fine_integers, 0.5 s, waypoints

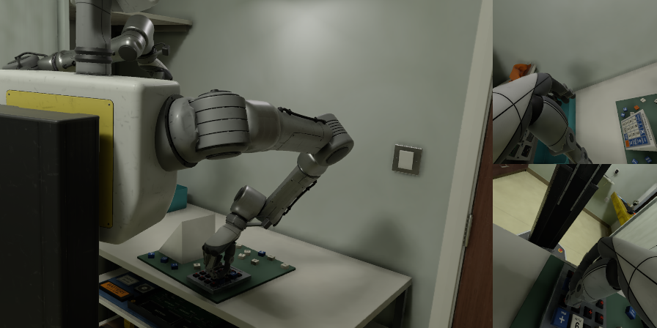R 461 -112 39, -1 0 -100, -87 50 0, 0, tips 19 46 121, 20 57 122, 7 47 72, -11 45 63. L 590 160 493, 0 0 -100, -100 0 0, 104, tips 9 10 133, 25 -112 135, 6 -113 135, -11 -113 131. Base. Camera -667 -537 621, 93 30 -20, 32 -94 7
46111,-11208,3889,15734,-27119,-1,0,1898,4577,12093,1991,5735,12157,714,4699,7182,-1070,4464,6339,58977,15982,49282,22208,-22211,-17,10370,877,991,13309,2492,-11246,13485,648,-11256,13531,-1139,-11329,13127,0,0,0

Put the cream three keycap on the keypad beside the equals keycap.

49062,-11883,5627,13039,-28605,23,1390,1557,2964,12169,1791,7135,12357,692,4710,7821,-1065,4312,7119,59076,15989,49303,22215,-22213,-47,10370,877,990,13309,2492,-11246,13485,648,-11255,13531,-1139,-11329,13127,-32,16,-1
